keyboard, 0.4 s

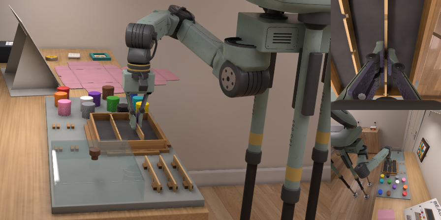R -52 513 1480, 0 100 -2, 98 1 22, 3. Base. Camera 576, 2 30 95, 100 -6 0

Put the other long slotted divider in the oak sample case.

> f10 i1 x3
